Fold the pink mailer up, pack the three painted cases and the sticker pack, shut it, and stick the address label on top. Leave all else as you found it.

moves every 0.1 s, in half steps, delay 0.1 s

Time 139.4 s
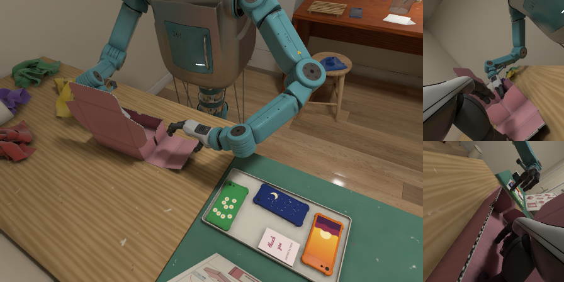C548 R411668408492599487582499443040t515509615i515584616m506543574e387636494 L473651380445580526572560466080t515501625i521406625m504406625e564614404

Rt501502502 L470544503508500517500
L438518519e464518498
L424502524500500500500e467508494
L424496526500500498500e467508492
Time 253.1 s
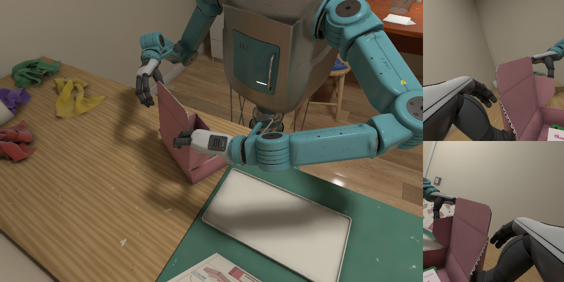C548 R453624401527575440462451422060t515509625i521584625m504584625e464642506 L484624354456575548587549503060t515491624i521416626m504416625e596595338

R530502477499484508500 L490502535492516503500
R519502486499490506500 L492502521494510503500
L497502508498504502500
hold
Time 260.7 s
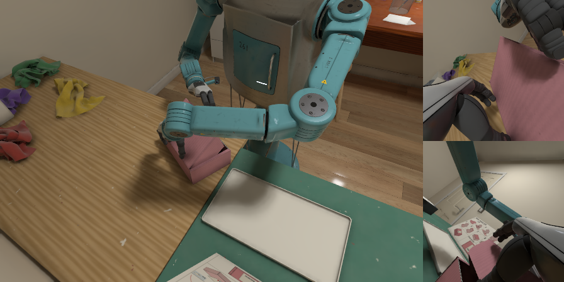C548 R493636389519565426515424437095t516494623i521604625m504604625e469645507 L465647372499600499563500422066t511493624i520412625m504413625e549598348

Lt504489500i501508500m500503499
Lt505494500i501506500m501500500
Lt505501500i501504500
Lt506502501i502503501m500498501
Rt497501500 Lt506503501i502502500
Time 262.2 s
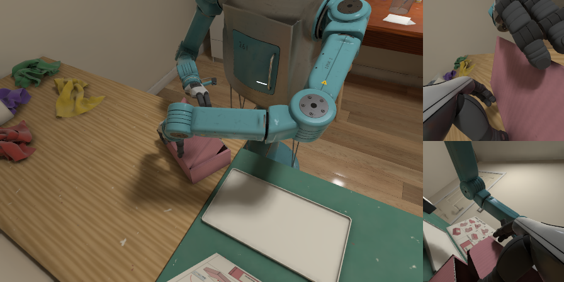C548 R491636387519565426515424437095t516494623i521604625m504604625e466643506 L465647373498600500563501422059t509487624i519414625m504413625e549598348

hold
hold
hold
hold
hold
hold
hold
hold
hold
hold
Rt498500500
hold
hold
hold
hold
hold
hold
hold
hold
Rt498501500
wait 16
R501506490515500504500e510506479
R502512484529500507500e515510456
R504512479535502508500e508506443
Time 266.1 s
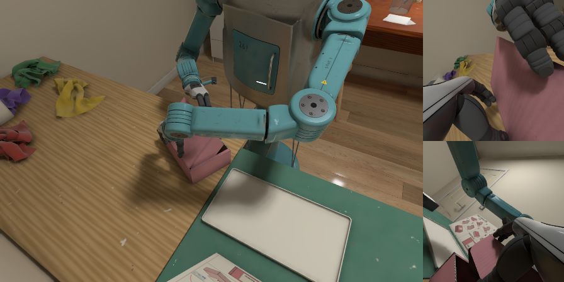C548 R491637387517570431517429432095t516494623i521604625m504604625e467644504 L465647373498600500563501422059t510488624i519414625m504413625e549598348

R504514481535502510500e497498440
R501520490534494512500t497501500e480486448 Lt506505500
R500526500536488514500i496496502e467476455
R501526508538490514500t496501500i495495502 Lt508506501i500499500
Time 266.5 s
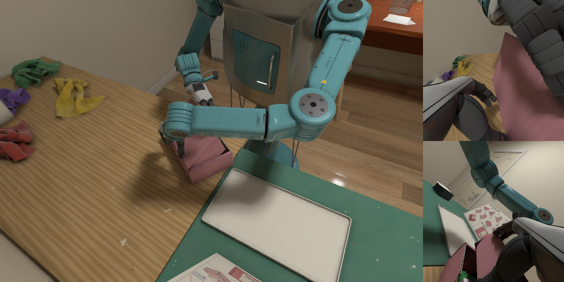C548 R493639385514584448523446419096t517494623i525608623m504607625e466644493 L466648373499600499562499422060t507489624i521413626m504413625e549598348

R503526512540498512500i495494502m501496501 Lt509507501
R502528516539510508500t496501500i494494502 Lt511508501
R498530520537518506500m501494502 Lt512509501
R494532521533518506500t497500500i493494502m501492502 Lt514510500i501500499
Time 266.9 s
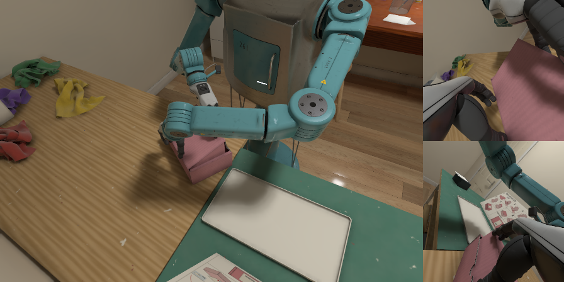C548 R496643390508595470527469409096t514495623i527606624m504609624e463640485 L465648373499600498562499422061t508489624i520413626m504413625e549598348

R490532517531514505500t501496501i492494502 Lt515510500
R498526516527508503500t502495501i495497501m500500499 Lt514509500
R500524514525504503500t502496500i497499500
R499516508516502502500i501503499m499502499 Li500500501
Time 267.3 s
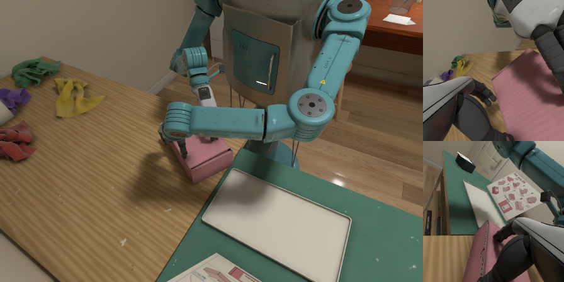C548 R494649394503599489519489403096t514490624i518600626m505603625e463640481 L466649373500600498562498422069t518497624i521413625m504413625e549598348

R498506502506500501500
R500502500i503503500 Lt504500500
Ri502502500m499499501
Lt503499501
Rm500498501 Lt502498501
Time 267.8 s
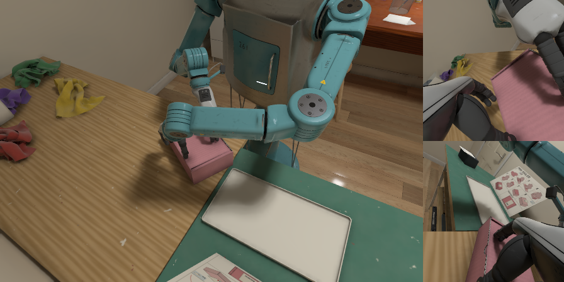C548 R494650395503600494519493402096t515490624i520604625m504605625e463639479 L466649373500600498562498422070t519498624i521412626m504413625e549598348

R500486500 L504490500t501500501i500498500m500497500
R502456502 L504448500t501499500e505472489
R490446501500498500500t500508501i500492501m500495500 L511424491505492506500t498499500i500498499
R462466504498492498500t500514501i500487501m500490500 L530444477503480508500t496499500
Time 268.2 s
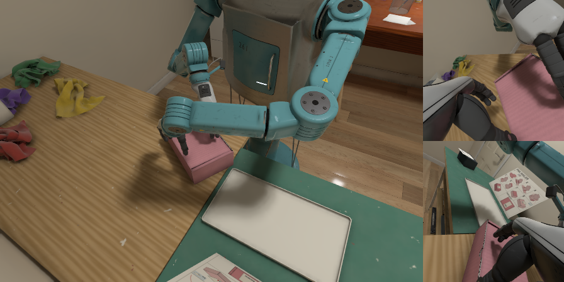C548 R494644395503600494519493402096t515490624i521604625m504604626e462638477 L466641373500600499563499422071t520497625i521411626m504411625e549595347

R442484506496490498500t500514500i500487500m500489499 L544474465503470510500t496499500
R434490505496490498500t500511500i500490500m500489500 L550486460501466510500
R434490505496488498500t500510500i500490500m500488500 L552488458501466510500i500500501
R434490505496488498500t500513500i500489500m500488500 L550488458501466512500
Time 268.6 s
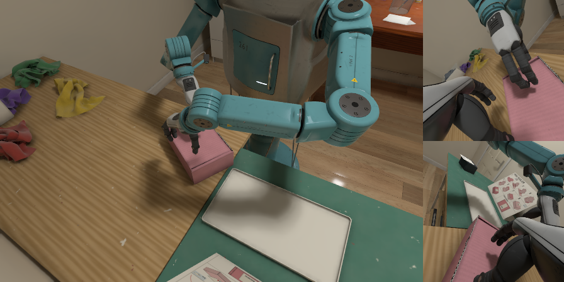C548 R482640397504600491526491404068t515506624i521588626m504591625e456634480 L476635365493600499578505438071t516496625i521410625m504410625e564593340

R434490505496490498500t500513500i500490500m500488500 L550488458501466512500e587490484
R434490505496490498500t500510500i500489500m500488500 L552490458501466510500t499500500i500501500e585486491
R434490507496488500500t500505500i500496500 L550490458503466510500t499496500i500504500m500506500
R434490507496488500500t500503499i500495499m500498499 L547490457503464510500t499491500i500510500m500511500
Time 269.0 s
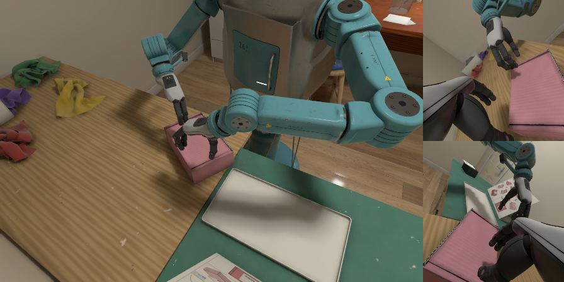C548 R468638398506599488534487407040t515520625i521574626m504575625e450630485 L486633356485599497591513460070t515496625i521411626m504410625e583591337

R434492505498490498500t500499500i500497500m500498500 L545494453501464510500t500490500i500511500m500512500
R434490505496490498500t500503500i500496500m500496500 L541496449501466510500t500491500i500510500m500512500
R434490505496488498500t500504500i500498500m500498500 L538498447501466510500t500491500i500511500m500512500
R434490505496488498500t501514497i500492498m500496499 L538498447499466510500t500491500i500511500m500505500
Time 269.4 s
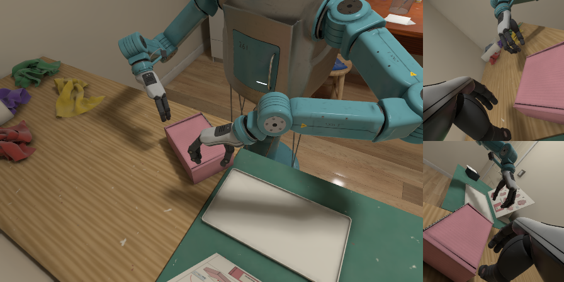C548 R454635399508599486542484411034t515522624i521571626m504571625e446626488 L495631345478597494597520486046t515485625i521423626m504425625e599590338

R434490505496490498500t500501500i500499500m500500501 L538498447501464510500t500490500i500506500m500505500
R434490507496490500500t500505499i500495499m500497500 L538498447501464512500t500499499i500503499
R434490507496490500500t499495501i500503501m500500501 L538498447501466512500t500494498i500506498m500506499
R436490505496490498500 L538498447501466510500t500497500i500502500m500502500
